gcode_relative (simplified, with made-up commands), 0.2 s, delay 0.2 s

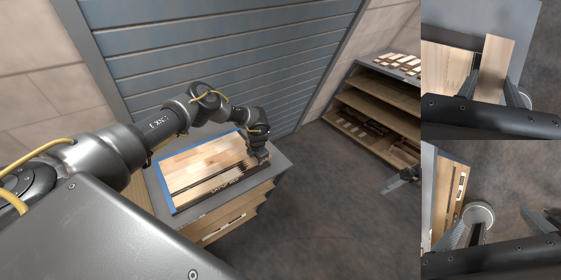R 506 -330 339, 0 0 -100, 0 -100 0, 110. L 644 65 74, 20 -14 -97, -55 -84 0, 47. Base. Head 29 49. Camera 119 37 748, 58 32 -75, 48 -88 0

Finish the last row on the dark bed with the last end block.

T2 G91 G1 X-1.6 Y1.2 Z-15.3 A0.6 B-0.2 C-0.1 S32.8
